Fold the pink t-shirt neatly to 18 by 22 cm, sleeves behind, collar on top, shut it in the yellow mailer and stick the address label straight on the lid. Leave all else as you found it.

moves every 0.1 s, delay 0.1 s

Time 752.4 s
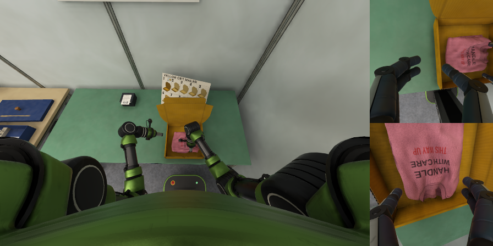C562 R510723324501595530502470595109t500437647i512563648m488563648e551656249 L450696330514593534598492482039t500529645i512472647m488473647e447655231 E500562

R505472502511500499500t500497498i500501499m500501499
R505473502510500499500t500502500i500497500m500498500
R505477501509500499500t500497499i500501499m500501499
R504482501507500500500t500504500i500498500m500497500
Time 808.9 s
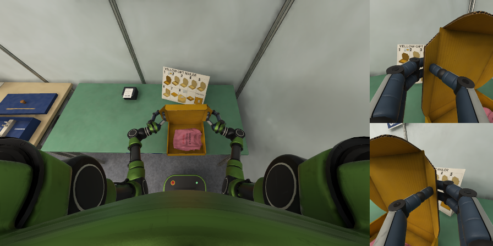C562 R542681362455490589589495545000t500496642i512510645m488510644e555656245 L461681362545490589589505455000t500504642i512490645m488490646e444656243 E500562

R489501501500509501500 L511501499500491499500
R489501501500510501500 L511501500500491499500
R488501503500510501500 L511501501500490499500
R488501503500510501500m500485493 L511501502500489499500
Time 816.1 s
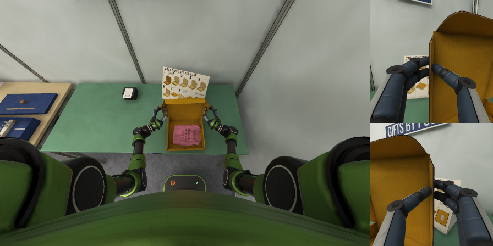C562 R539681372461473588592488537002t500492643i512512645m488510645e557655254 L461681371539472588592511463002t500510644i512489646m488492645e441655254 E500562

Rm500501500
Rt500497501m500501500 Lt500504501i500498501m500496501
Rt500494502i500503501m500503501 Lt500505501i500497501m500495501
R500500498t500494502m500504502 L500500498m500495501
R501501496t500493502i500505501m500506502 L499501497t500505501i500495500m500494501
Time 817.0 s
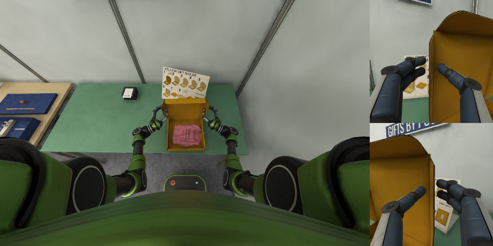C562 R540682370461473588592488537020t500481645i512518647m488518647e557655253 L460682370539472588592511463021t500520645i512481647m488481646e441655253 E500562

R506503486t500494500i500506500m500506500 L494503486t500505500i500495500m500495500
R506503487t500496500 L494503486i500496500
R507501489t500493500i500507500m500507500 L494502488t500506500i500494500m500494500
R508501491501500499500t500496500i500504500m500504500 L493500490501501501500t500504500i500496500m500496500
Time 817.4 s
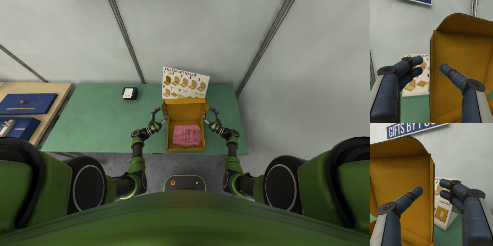C562 R541683367461473588592488537032t500475645i512524647m488524647e557656251 L459683367539472588592511463032t500525646i512476647m488476647e441656251 E500562

R509499493503498495500t500494500i500506500m500506500 L493499493503502506500t500506500i500494500m500494500
R510497495506496490500 L492497495505503511500t500503500i500496500m500496500
R512494498508495485500t500495500i500506500m500506500 L491495496507504515500t500506500i500494500m500494500
R513492500509494483500i500504500m500504500 L489492498508505518500t500504500i500496500m500496500
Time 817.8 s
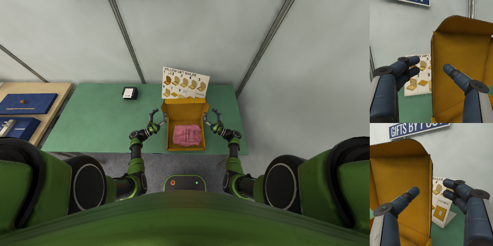C562 R544683364459472587591484538045t500468645i512530647m488530647e557656251 L456683364541472587591516462044t500531646i512470647m488470647e441656250 E500562

R514489501509494481500t500495500i500505500m500505500 L487489499508506519500t500506500i500494500m500494500
R515487502509494481500 L485486500509506519500t500503500i500496500m500496500
R515484503510494481500t500494500i500506500m500506500 L484484500509506519500t500505500i500494500m500494500
R515483504509494481500t500496500i500504500m500504500 L484483501509505519500i500496500m500496500
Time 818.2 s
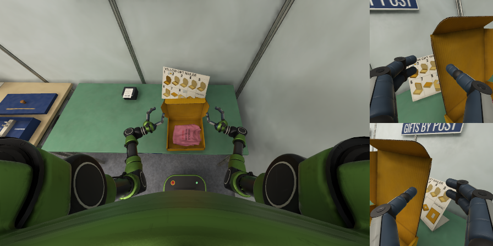C562 R548680364448473581583463541055t500463645i512535647m488535647e559655254 L453680364551474582584537459055t500537646i512464647m488464647e440656251 E500562

R514481505510494481500t500495500i500506500m500506500 L485482501509505520500t500506500i500495500m500495500
R513481505509494481500i500504500m500504500 L486481502509505520500t500504500
R511482505510494481500t500495500i500506500m500506500 L487482502509506520500t500505500i500495500m500494500
R510482504510494481500i500504500m500504500 L489483501509506519500m500496500
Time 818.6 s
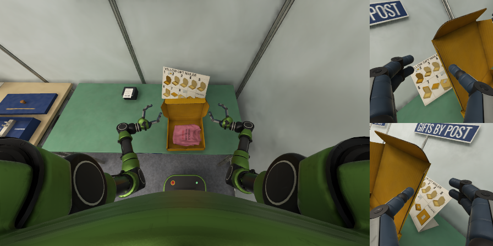C562 R552675366438477575571443541066t500458645i512541647m488541647e562655257 L449675364561478576571557459066t500542646i512459647m488459647e438655254 E500562

R508484504510494481500t500494500i500505500m500505500 L492484501509506519500t500505500i500494500m500494500
R505485503509494481500t500496500 L495485501509505519500i500496500m500496500
R503486503509494481500t500495500i500505500m500505500 L497486501509505519500t500505500i500495500m500495500
R501487503509494482500 L499487501508505519500t500504500i500496500
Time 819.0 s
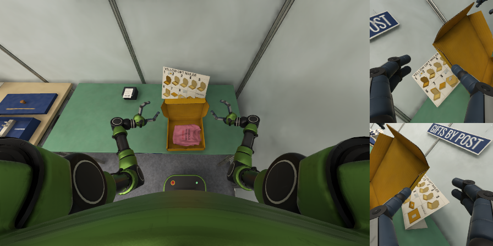C562 R554671367429483568555426539077t500452645i512546647m488546647e564654260 L446671365570484570555574462077t500547646i512454647m488453647e437655256 E500562

R499488503509494482500t500495500i500505500m500505500 L501488501508506518500t500505500i500495500m500496500
R497488503509494482500 L503488502508506518500t500504500i500496500m500496500
R495489504509494482500t500496500i500504500m500504500 L505489504509505518500t500504500i500496500m500495500
R493489504509494482500t500496500i500504500m500504500 L506489505509505518500t500504500i500496500m500496500
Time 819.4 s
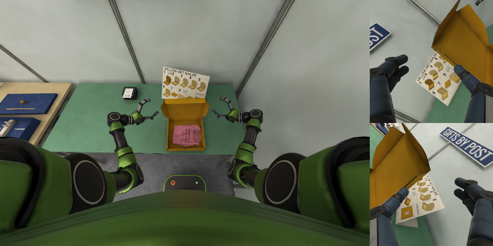C562 R554667368422492562537413534087t500447645i512551647m488551647e565653262 L446667365576493565537586466087t500553646i512449647m488449647e436654258 E500562

R492489505510494482500t500496500i500505500m500505500 L508489506509505518500t500504500i500496500m500496500
R490489505510494482500t500496500 L509489506508505518500t500504500i500496500m500496500
R488489506509494482500t500496500i500504500m500504500 L511489506508505519500t500504500i500496500m500496500
R487489506509494482500t500496500i500504500m500504500 L511490507508505519500t500505500i500495500m500495500
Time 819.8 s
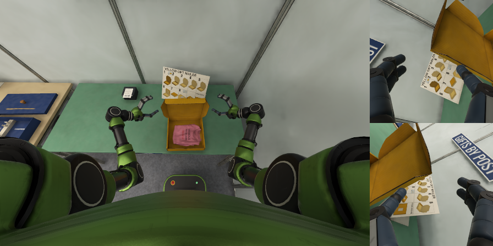C562 R552664370418501557517405527096t500443646i512556647m488556647e565653264 L449664367580502560518595473096t500557646i512444647m488444647e436654260 E500562

R486490506509495482500t500496500i500504500m500504500 L513490507509505518500
R485491506509495482500t500496500i500504500m500504500 L514491508509505517500t500504500i500496500m500496500
R485492506508495484500 L514491507508505516500
R487493505507496487500t500498500i500502500m500502500 L513493506506504514500
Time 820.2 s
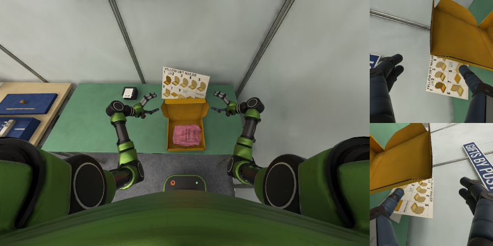C562 R548662372416512553497402518106t500438646i512561647m488561647e563652266 L452662370582512556498598482106t500562646i512439647m488439647e437654261 E500562

R489494504505497490500 L510494504505503511500
R493496502504498493500 L508497502503502507500
hold
hold
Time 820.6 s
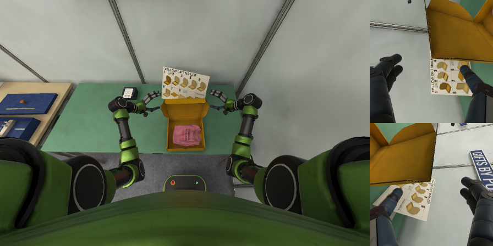C562 R544660374416520550484402511109t500436646i512562647m488562647e562652267 L456660371582520554484598488109t500564646i512438647m488438647e437654263 E500562

R499499499
L500499499
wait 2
L501499499
R499500498 L502499500
R497500498 L504499501500501500500
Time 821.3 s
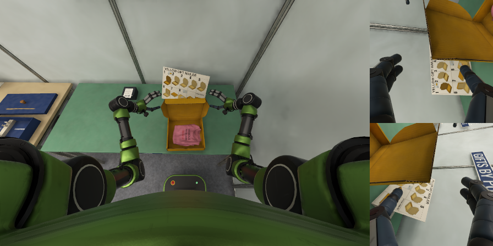C562 R544660374416521550482402510109t500436646i512562647m488562647e562652267 L456660372582521554483598488109t500564646i512438647m488438647e437654263 E500562

R495500498500501500500 L506500502
R494500498 L507500501
R493500497 L508500500500501500500
R493499496 L508499498
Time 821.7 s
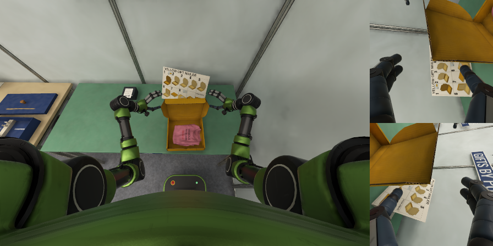C562 R542660374416521551482402511109t500436646i512562647m488562647e562652267 L458660372582521553483598489109t500564646i512438647m488438647e438653264 E500562

R492499494 L509500496500501500500
R492499494 L509500494500502500500
R491500493500499500500 L510500493
R491500493 L510500493
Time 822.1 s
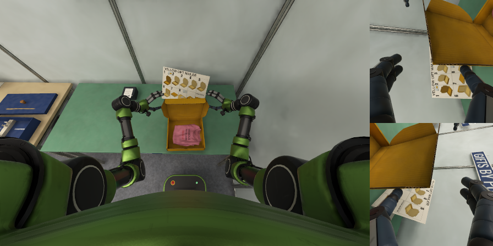C562 R540660372416521551482402511109t500436646i512562647m488562647e561653265 L460660372583521552483598489109t500564646i512438647m488438647e438654263 E500562

R490500493500498500500 L510500493500501500500
R490500494 L510500494501501500500
R490500495 L510500495
R490500496 L510500496500502500500
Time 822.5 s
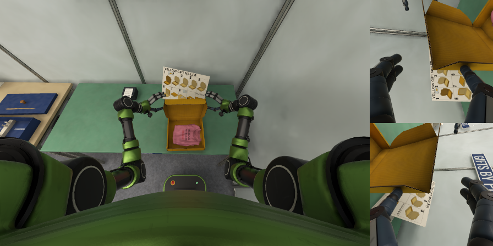C562 R537660371416521549482402510110t500436645i512562647m488562647e560653264 L463661370583521551482598489109t500564646i512438647m488438647e439654262 E500562

R490500496500499500500 L510500497
R491500497 L509500497
R493500497500499501500 L507500498
R495500497500499501500t500501500 L505500497
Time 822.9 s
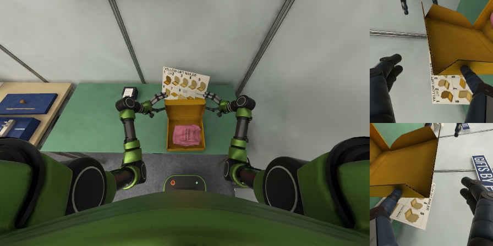C562 R535661370415521549481402510110t500435645i512562647m488562647e559654263 L466661369584521550481598489110t500564646i512438647m488438647e440654261 E500562

R497501495 L503501496t500499500
R498502493500499500500 L502502493500501500500
R498503490500499499500 L502503490
R498505486499499499500 L503505486499501501500
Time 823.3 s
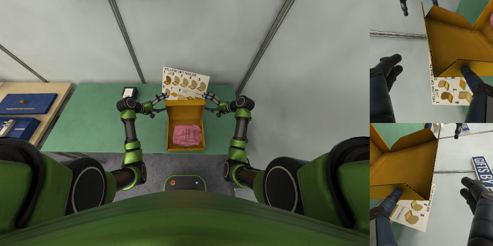C562 R533661369415521548481402510110t500436645i512562647m488562647e559654262 L467661368584522550481598489110t500564645i512438647m488438647e440654261 E500562

R498506483499499499500 L503506483499501501500
R498507481499499499500 L503508480499501501500
R498509479499499498500t500501501 L503509479499501501500
R498510479499499498500 L503510479499501501500
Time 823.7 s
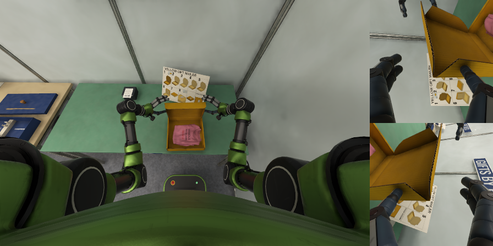C562 R533663365415523547480403511109t500436645i512562647m488562647e558654259 L468663364584524548479597489109t500564645i512438647m488438647e441655257 E500562

R498510479499499498500 L502510479499501501500
R499511479499499499500 L502511479499501501500
R499511480499498499500 L502511480499501502500
R499512480499498499500t500499500 L502512480499502502500t500501500
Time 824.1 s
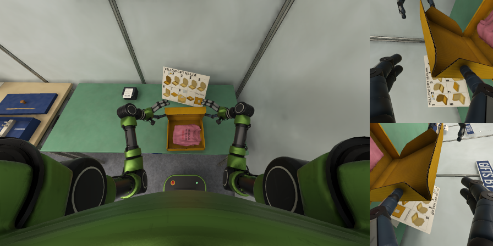C562 R533666359415526546477403512109t500437646i512562647m488562647e557655254 L468666358584526547477597488109t500564645i512438647m488438647e442656252 E500562

R498512480499499498500 L502512481
R498513480499499498500 L502513481499501501500
R498513481499499498500 L502513481499501501500
R499514481t500500499 L502514481498501502500
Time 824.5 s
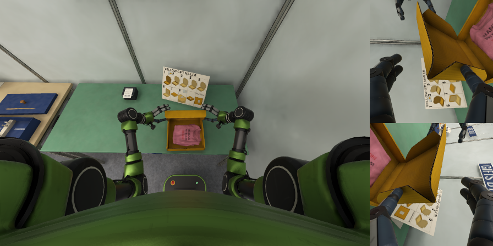C562 R532670353415528544475404512109t500436646i512562647m488562647e556656248 L469670352584528546475596487110t500564645i512438647m488438647e443656246 E500562

R500514482499499498500 L502515482
R500515483499499498500 L501515483499501502500
R499514484499499498500 L501515484499501502500
R499513486499499498500 L501513486
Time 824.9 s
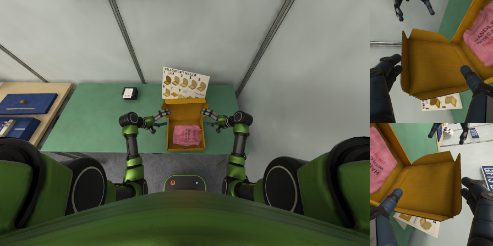C562 R532674348415530543473405513109t500436645i512562647m488562647e554656243 L469674347584530545473595486110t500565645i512438647m488438647e444656241 E500562

R499512488 L501512487499501502500
R500509491499499499500 L501509490
R500506493 L500506493
hold
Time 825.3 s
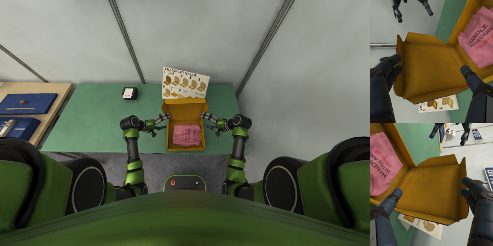C562 R532678344415532542471405514109t500436645i512562647m488562647e554656240 L470678343584532543471595486110t500565645i512438647m488438647e445656238 E500562

hold
hold
R500500499
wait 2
R501498500 L499498500
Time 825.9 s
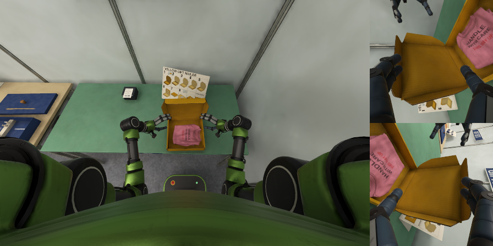C562 R532679343415532541471405514109t500436645i512562647m488562647e553656239 L470679343584533543471595485110t500565645i512438647m488438647e445656237 E500562

R502496501t500502501i500501500m500501500 L498496501t500499501i500499500
R505492504500501500500t500501501i500499500m500499500 L496492503500499500500t500495501i500502500m500502500
R507489506500502500500t500502500i500498499m500498499 L494489505499498500500t500497500
R510484510499503500500t500506501i500497501m500497501 L491484508499496500500t500494501i500504501m500504501
R512481513499504500500t500502500i500498500m500498500 L489481511499495500500t500499499i500502499m500502499
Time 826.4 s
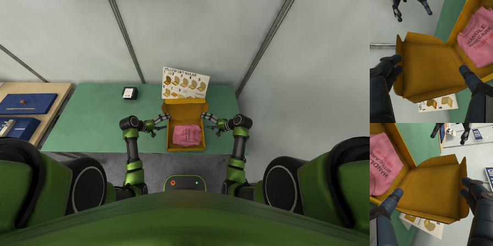C562 R533678344415532542471405515107t500437646i512561647m488561647e554656241 L469678343584533544471595485105t500561646i512439647m488439647e445656238 E500562

R514478516499504499500t500503500i500497500m500497500 L487479513499495500500t500497500i500502500m500503500
R515478517499504500500t500509501i500492501m500492501 L487478515499495500500t500489501i500508501m500508501
R514479518499504500500t500500499i500501500m500501500 L487479516499494500500t500499500i500501500m500501500
R514481518499505500500t500507500i500495500m500495500 L487481517499494500500t500494500i500506500m500506500
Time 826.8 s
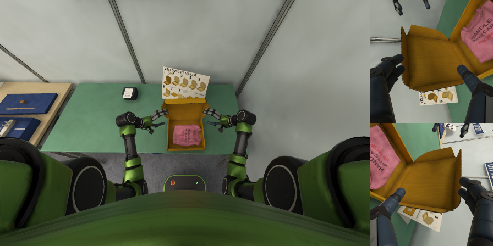C562 R537672349417533545471406517097t500443646i512557647m488557647e555656246 L465672347581533548472594482096t500556646i512443647m488444647e444656242 E500562

R512484519499505500500t500499499i500499499m500499499 L488484517499494500500t500503499i500500499m500500499
R511488519498505500500t500504500i500498500m500498500 L489487517499494500500t500497500i500502500m500502500
R510491520498504500500t500512500i500492500m500492500 L490491517498495500500t500501499i500500499m500500499
R510494520497504500500t500502500i500499500m500499500 L490494518497495500500t500495500i500503500m500504500
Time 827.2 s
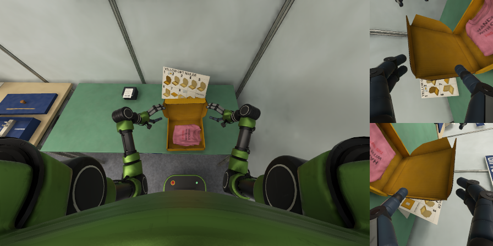C562 R541667355420534549472406519091t500446646i512554647m488554647e557656252 L461667353578534552473594479090t500554646i512446647m488447647e442656247 E500562

R509496521496503499500t500509500i500492500m500492500 L490497519496497500500t500499500i500502500m500502500
R508498523495502499500t500498499i500498499m500498499 L490498521495498500500t500495500i500504500m500504500
R507499524494501499500t500502500i500499500m500499500 L490499522494499500500t500487499i500510500m500510500
R506499524493501500500t500498500i500498500m500498500 L491498523493499500500t500496500i500504500m500504500
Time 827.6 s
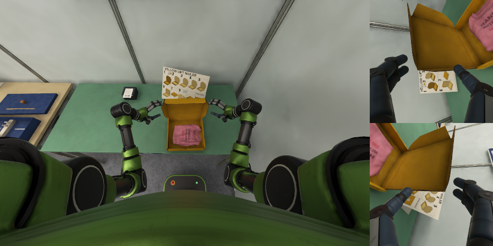C562 R544665362421536550473407524076t500455646i512548647m488548647e559654259 L458666359576536554474593475084t500551646i512449647m488450647e441655254 E500562

R504499522493501500500i500498500m500498500 L494499522493499500500t500498500i500502500m500503500
R503498520493501500500t500501500i500497500m500497500 L496499521493499500500t500502500i500502500m500501500
R500498516494500499500t500504500 L500499518493499500500
R498498514494500499500t500511499i500494500m500494500 L503499515494500500500t500499500i500503500m500502500
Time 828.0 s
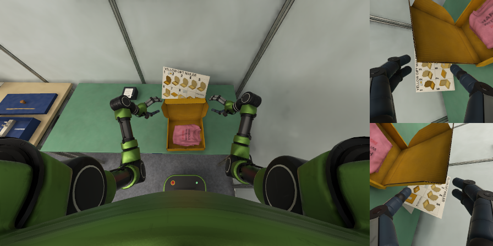C562 R546666369422540548473409531076t500453646i512546647m488546647e562652268 L456666366576540552474591467073t500545646i512454647m488455647e438654263 E500562

R495500511495499499500t500502500i500499500m500499500 L506499513495500501500t500496500m500503500
R492501510495499499500t500508499i500492499m500492499 L508501511495501501500t500497500i500503500
R490502509495499499500t500498500i500498500m500498500 L509501509495501501500t500495500i500504500m500504500
R489502507496499499500i500498500m500498500 L509501507496501501500t500491499i500508499m500507499
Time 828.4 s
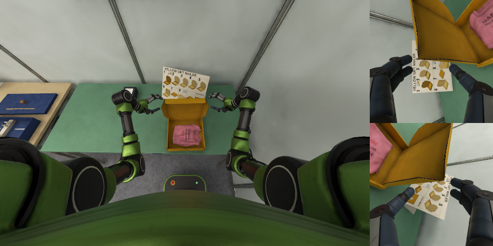C562 R545666373422543545472411537065t500460645i512542647m488542647e562650274 L457666371575543549474589462068t500542646i512457647m488458647e438652269 E500562

R488501505497499499500t500497500 L510501505497501501500t500498500i500501500m500501500
R487501502497499499500i500499500m500499500 L511501502497501500500t500502500i500499500m500499500
R486500500 L513501500i500498500m500498500
R486500498498500499500t500501500 L514500499498500500500m500501500
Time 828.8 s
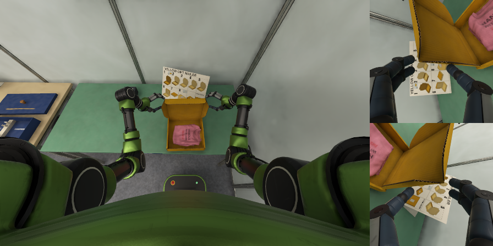C562 R541666375422546542471413540064t500459645i512540647m488540647e562649277 L460666373576546547473587459060t500538645i512461647m488461647e438651273 E500562

R486500497498500499500t500505500i500497500m500497500 L515500499498500501500t500501500i500501500m500501500
R486500497t500501500i500499500m500499500 L515500498498500501500t500499500
R488500498498500500500t500504500i500497500m500497500 L513501498t500499500
R490501498498500500500t500501500i500500499m500500499 L510501499498500500500
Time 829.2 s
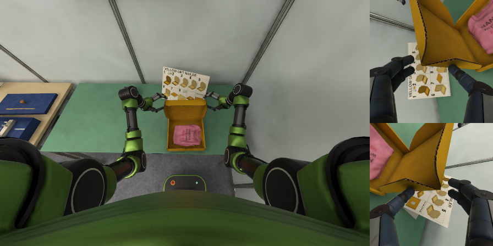C562 R537667375422548541470414542062t500460645i512538647m488539647e560649277 L464667373575548545472586456063t500541645i512461647m488461647e439651274 E500562

R492501498498500500500i500501500m500501500 L508501499
R493501499498500500500t500501500i500501500m500501500 L506501500498500500500t500499500i500501500m500501500
R495501499 L504502500
R496501499 L503502500499500499500
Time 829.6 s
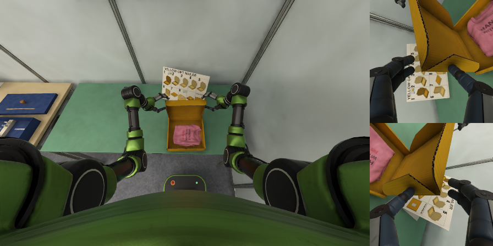C562 R534667375423549540469416544061t500460645i512539646m488539646e560649278 L467667373575549544471584455062t500540645i512461647m488461647e440650274 E500562

R497501499499500501500t500501501
R498501499
Rt500501501 Lt500499501
hold
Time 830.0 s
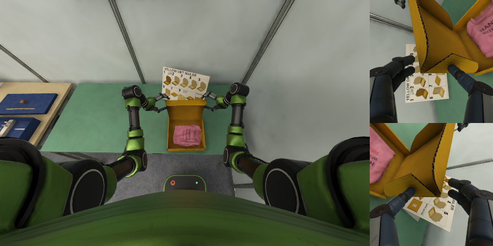C562 R534668375423550540469416545061t500461646i512539646m488539646e559649278 L467668373575549544472584454061t500539645i512462647m488462647e440650275 E500562

hold
R498501497501500501500 L501501497
R498501495502500501500 L501501495502500500500
R499502490504499501500 L501503490504500500500
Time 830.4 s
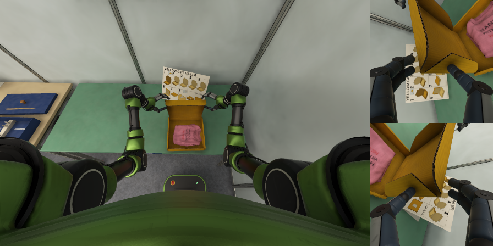C562 R534668375423550540469416545060t500461646i512539646m488539646e559649278 L467668373575549544472584454060t500539646i512462647m488462647e440650275 E500562

R499503486506499501500t500500499 L502503486506501499500
R499504480508499501500 L502504481507501499500
R499505477509499501500 L502505477509501499500t500500499
R500506475510499501500 L502506475510501499500
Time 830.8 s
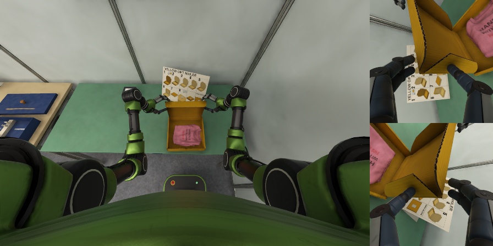C562 R534669372422547541469414540060t500461645i512539646m488539646e559650273 L468669370576547545471586458060t500539646i512462647m488462647e440652269 E500562

R500507475510498501500 L502507474510502500500
R500508475510498501500 L501507474510502500500
R500508475510498501500t500500501 L501508475510502500500
R500509475510499501500 L501509476511501499500
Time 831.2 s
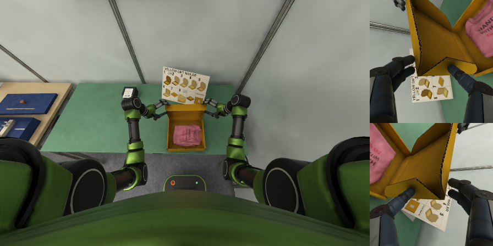C562 R534670365421543544469410531061t500461645i512539646m488539646e558654263 L468670363576543548470590467060t500539645i512462647m488462647e441655259 E500562

R500509476510499501500 L501510476511501499500
R500509478510499501500 L501509478510501500500t500500501
R500509480509499501500 L501509480508501500500
R500507485507499501500t500501500 L501507485506501500500
